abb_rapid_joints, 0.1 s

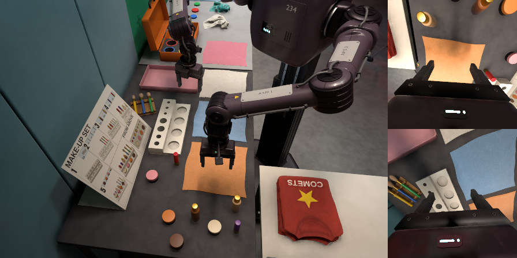R joints 51 74 -68 129 -84 -18 119, 319 -279 179, 0 0 -100, -38 92 0, 90. L joints 87 19 -110 78 -69 1 10, 518 89 143, -1 0 -100, 65 -76 0, 90. Torso joints 833. Base. Camera 943 464 963, -44 -51 -74, -74 68 -3
T_ROB_R: MoveAbsJ [50.9,74.4,-68.3,129.4,-83.5,-18.1,119.5], vmax, fine, tool0;
T_ROB_R: g_MoveTo 90.0;
T_ROB_L: MoveAbsJ [86.7,19.3,-109.7,77.8,-69.0,1.4,9.8], vmax, fine, tool0;
T_ROB_L: g_MoveTo 89.6;
Set_torso [833.0];
Set_base [0.0,0.0,0.0];

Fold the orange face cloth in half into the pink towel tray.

T_ROB_R: MoveAbsJ [62.4,64.9,-80.9,127.3,-84.0,-19.0,124.5], vmax, fine, tool0;
T_ROB_L: MoveAbsJ [86.3,19.1,-109.9,77.2,-68.6,1.4,9.4], vmax, fine, tool0;
